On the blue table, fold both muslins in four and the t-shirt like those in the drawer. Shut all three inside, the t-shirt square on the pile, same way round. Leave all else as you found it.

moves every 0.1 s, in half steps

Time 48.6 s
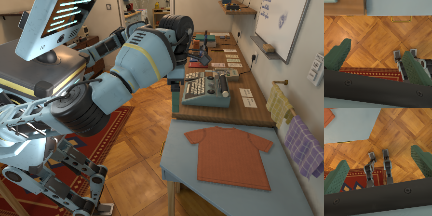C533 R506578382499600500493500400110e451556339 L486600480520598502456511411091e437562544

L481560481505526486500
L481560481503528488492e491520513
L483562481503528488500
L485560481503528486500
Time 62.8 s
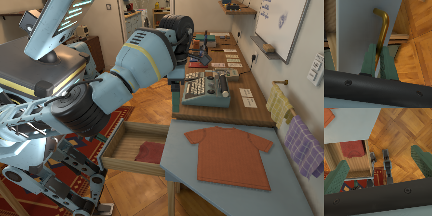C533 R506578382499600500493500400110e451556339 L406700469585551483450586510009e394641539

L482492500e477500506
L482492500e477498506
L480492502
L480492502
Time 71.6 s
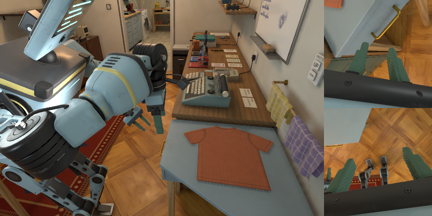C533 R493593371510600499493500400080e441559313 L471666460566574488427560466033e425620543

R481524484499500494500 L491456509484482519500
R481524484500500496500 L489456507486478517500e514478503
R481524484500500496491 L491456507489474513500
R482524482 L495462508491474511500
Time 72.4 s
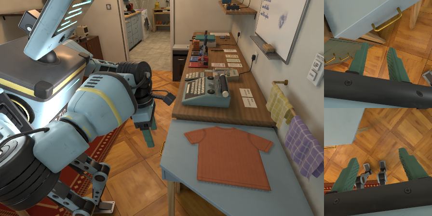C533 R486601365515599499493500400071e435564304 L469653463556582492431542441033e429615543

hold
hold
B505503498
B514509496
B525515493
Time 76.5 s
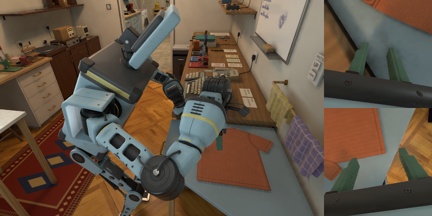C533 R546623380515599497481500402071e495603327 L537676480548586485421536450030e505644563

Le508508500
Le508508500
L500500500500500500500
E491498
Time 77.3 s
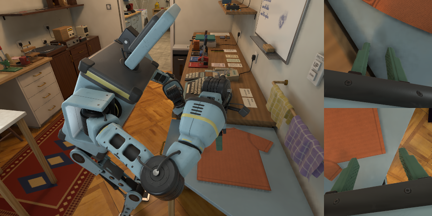C533 R546623380515599497481500402071e495603327 L537676480549586485421536450029e505644563

hold
hold
hold
hold
hold
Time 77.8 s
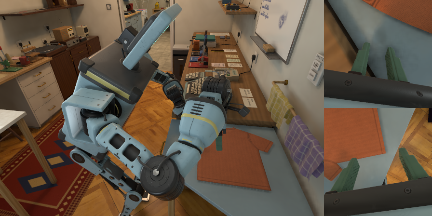C533 R546623380515599497481500402071e495603327 L537676480549586485421536450029e505644563

L517492491
L529480482
L534470475
L534468473500498500500
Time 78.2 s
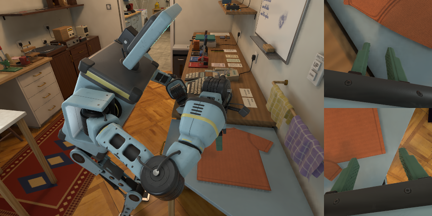C533 R546623380515599497481500402071e495603327 L543671475549586485421536450029e509644559

L520470476499488504500
L505476481496478511500
L499480482494474511500
L497480484494474511500e529498462
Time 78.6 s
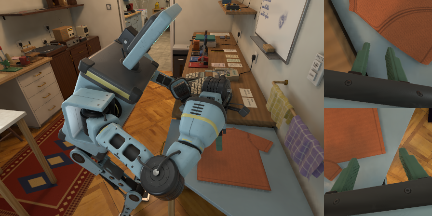C533 R546623380515599497481500402071e495603327 L544665471544589489428528437029e515647549

L495480485494474513500e535482471
L497482484494474513500e533478471
L497484486494474513500e530480474
L496484489494474513507e527480479
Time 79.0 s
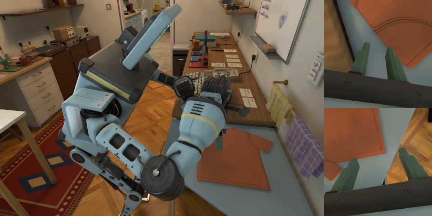C533 R546623380515599497481500402071e495603327 L544662468538592493438520424029e523642542

L496484489494476511500e525478479
L496488489496476511500e523478483
L494490491494474513500e520478486
L494490491494474513500e517478491
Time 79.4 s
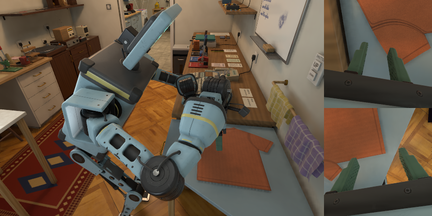C533 R546623380515599497481500402071e495603327 L542658466529596496455510411036e528638539

L495492493494474513500e515476493
L493494493494474511500e514476497
L493496497494476511500e511478502
L494496499496478511504e511478504
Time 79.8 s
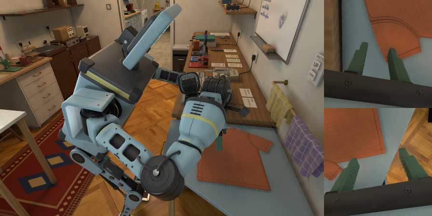C533 R546623380515599497481500402071e495603327 L541657465521598497472503404036e531633538

L496498499498482509500e509480502
L498498498497488507500
hold
L498502500
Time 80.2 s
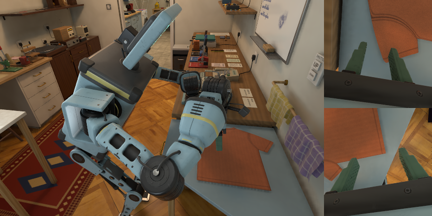C533 R546623380515599497481500402071e495603327 L540657464518598497480501402040e532630538

L500500500500500500500
L500500500
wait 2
Le505482507
Le513456514
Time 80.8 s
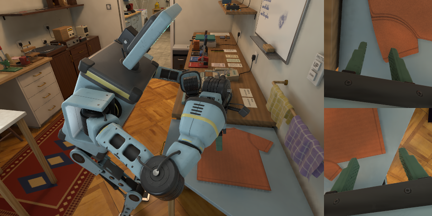C533 R546623380515599497481500402071e495603327 L540657464518598497480501402040e532629539

Le513448516
Le512446512
Le511446514
Le510444508
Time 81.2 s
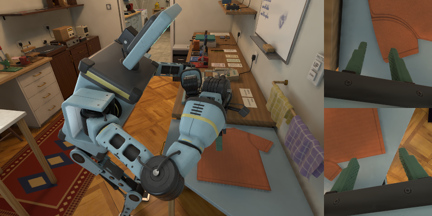C533 R546623380515599497481500402071e495603327 L540657464518598497480501402040e535617541

Le508446509
Le507442505
Le505450505
hold
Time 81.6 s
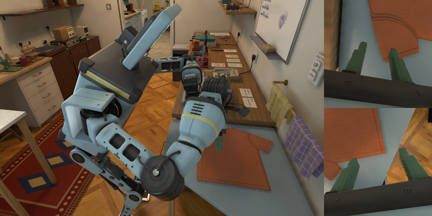C533 R546623380515599497481500402071e495603327 L540657464518598497480501402040e536605543

L500500500
hold
hold
R494514503 L495500497
R487532508500500498490e489500486 L491500494500500498500
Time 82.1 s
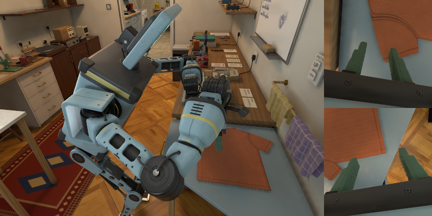C533 R545624380515599497481500402071e494604327 L540657464517598497480501402040e537605542

R482550512499500496500e479492475 L486504490499500496500
R478560512499500494484e477494478 L481506487499500496500
R476568513501500494500e478512482 L481508485499500494500
R476578515501500494492e481532485 L479516486499500494500
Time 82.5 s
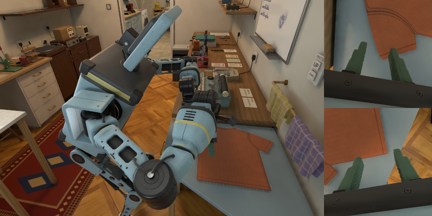C533 R541637383519598496481500402054e490604323 L536658461521598496480501402040e538607539

R478578514499500494500 L481518485
R480578512499500494494 L481520485499500496500
R482580512499500494500 L483524487499500494500
R486580511499500494500 L483526485499500494500
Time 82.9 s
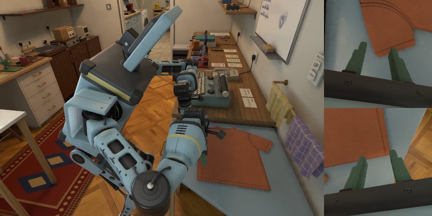C533 R536655386523597495480500402040e487613321 L532663458525597496480501402040e539610535

R487576508 L483532487
R489570506 L486538488
R493556505e492520500 L490536490
R496540503 L493528493
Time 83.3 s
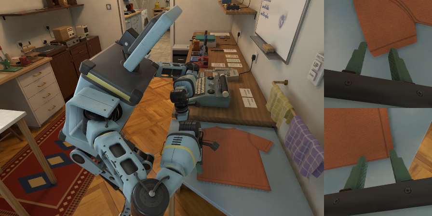C533 R534670387525597495480500402040e485620322 L529671456526596496480501402040e539615531

R498520500 L495516497
hold
R500500500
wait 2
R500504500 L502504500
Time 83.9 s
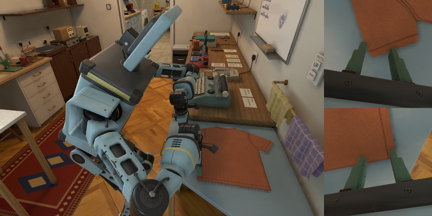C533 R534673387525597495480500402040e484621322 L528673455526596495480501402040e539617530

R500510500 L504510499
R500512500 L504512501
R500512500 L504510499
R500510500 L504510499
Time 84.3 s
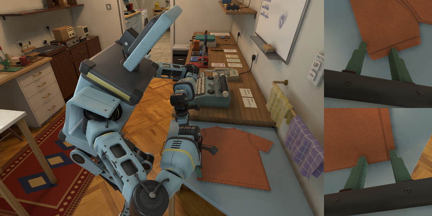C533 R534675387525597495480500402040e484623322 L529675455526596495480501402040e539618531

R500510500 L502512500
L502508500
hold
hold
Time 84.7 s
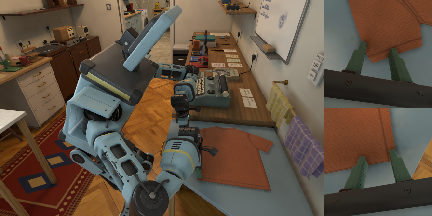C533 R534676387525597495480500402040e484623322 L530676455526597495480501402040e539619531

hold
R500502500 L500500500
R500504500 L500502500
hold
L500502500
hold
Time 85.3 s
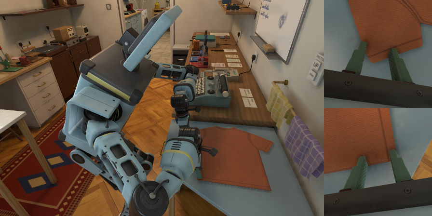C533 R534677387525597495480500402040e484623322 L530677455526596495480501402040e539619531

hold
R500502500 L500502500
R500504500 L500504500
hold
hold
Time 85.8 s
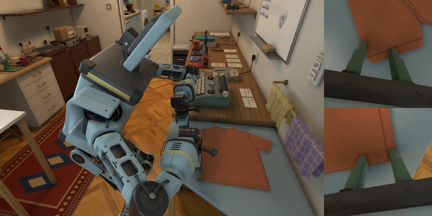C533 R534677387525597495480500402040e484624322 L530677455526596495480501402040e538619531

hold
R500502500 L500502500
R500504500 L500504500
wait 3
R500502500 L500502500
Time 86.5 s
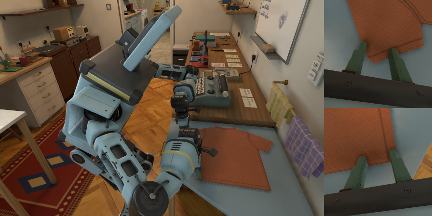C533 R534678387525597495480500402040e484624322 L530678455526596495480501402039e538620531

R500504500 L500504500
hold
L500504500
Le502496500
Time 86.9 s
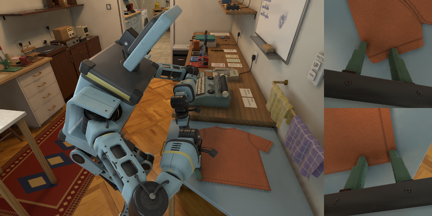C533 R534678387525597495480500402040e483624322 L530678455526596495480500402039e538620531

hold
hold
R500504500
hold
R500504500
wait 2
R500504502502500500495 L500504500500500500496
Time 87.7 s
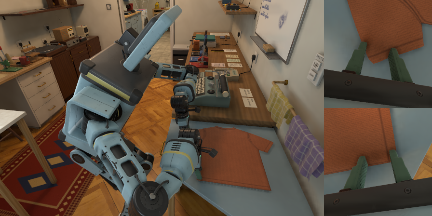C533 R534678387525597494480499402041e483624322 L530678455526596495480500402039e539619531

R501504504502500500490 L500504500500500500490
hold
R501504504500500500496 L500504502500500500497
R501504504
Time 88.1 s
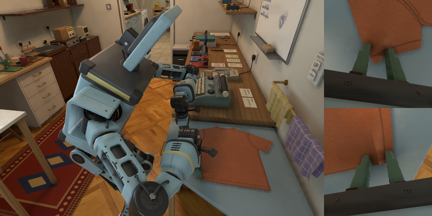C533 R534678388525597495480500402027e484624323 L530678455526596494480500402027e538619531

R501504504500500500495 L500504502502500502495
R501504504
R501504504500500502495 L500504500502500500495
R501504504
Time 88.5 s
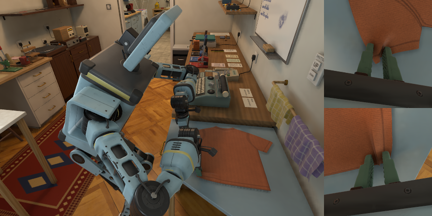C533 R534678389525597495480500402017e485625323 L530678455526596495480500402017e539619531

R503504504502500500495 L500504502500500500495
R503504504
R501504504500500500497 L500504502500500500496
hold
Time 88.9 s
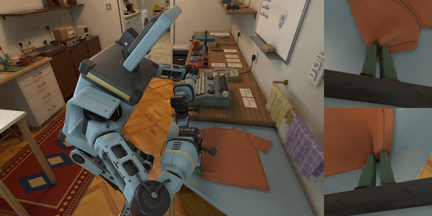C533 R534678389525597495480500402009e485625324 L530678455526596495480500402008e538619531

R501504504500500500497
L500504502502500502495
hold
hold
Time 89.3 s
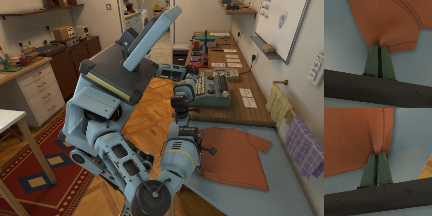C533 R535678390525597495480500402004e485625324 L530678455526597495480500402003e539619531

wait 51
R502502500 L502496500
R502498500 L504488499
R502492500 L506478499
R504486499 L508472499
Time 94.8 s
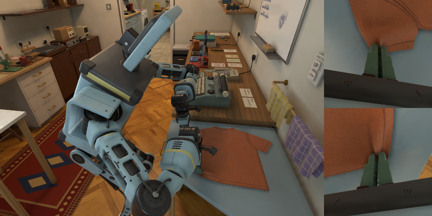C533 R535678390525597495480500402004e485625324 L530675455525597495480501402003e539618531

R504484499500500502500 L510468498
R506486499501500504500 L514468497
R506486499501500506500 L518468497500500502500
R506488499501500506500 L520470496501500504500e504474501
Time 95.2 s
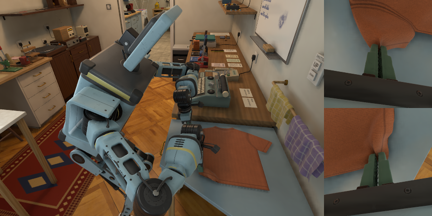C533 R536674389522597496480500402004e486623324 L533668454525597496480501402003e540614531

R508488499501500508500 L524470496
R510488498501500508500 L526472495501500504500
R512490498501500508500 L529474494
R512492498501500508500 L531476494501500504500
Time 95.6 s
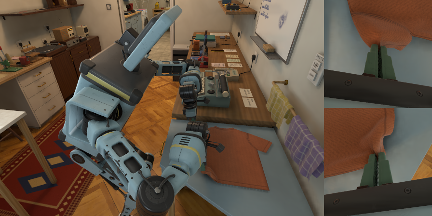C533 R538672389517599497481500402004e488621325 L539662453522597496480500402003e540609531

R510492498501500508500 L529480494501500504500
R512492498502500510500 L529484494501500504500
R514494497502500512500 L529486494501500506500
R514494497502500512500 L531486494501500506500
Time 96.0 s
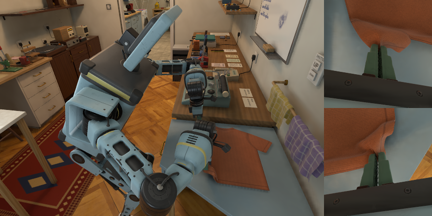C533 R540670389509600499481500402004e490620327 L545658452518598497480500402003e541607530

R514494497501500514500 L533488494501500508500
R514494497501500514500e516488511 L535488493501500508500
R516496497503500514500 L535490493501500506500
R516496497503500514500 L535492493501500506500
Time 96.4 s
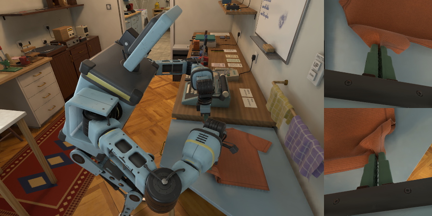C533 R544669388498600500481500402004e494619329 L553655450513599498480500402003e541605528

R516496497503500514500 L535494493501500508500e504490487
R516498497502500512500 L535496493501500508500
R514500497502500512500 L533500494501500508500
R513500495502500512500 L531502494501500508500
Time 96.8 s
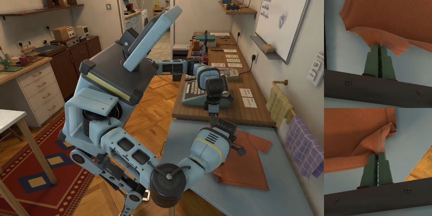C533 R547668387488599502481500402004e497618333 L561654449506600499480500402003e542604525

R514502497502500512500 L531504494501500508500
R514502497502500512500 L533508494501500508500
R512504498502500512500 L531512494501500508500
R513504495500502512500 L532512496501500508500
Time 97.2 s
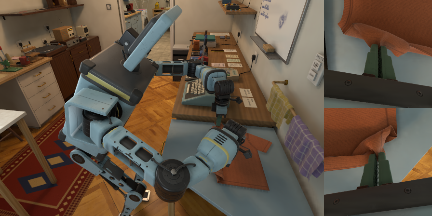C533 R550669387479598505481500402004e500618337 L568656448499600500480500402003e543605520

R514506497500500512500 L531514494501500508500
R512506498502500510500 L531518494501500506500
R510506498502500510500 L529520494501500506500
R509506496502500510500 L528518495503500506500
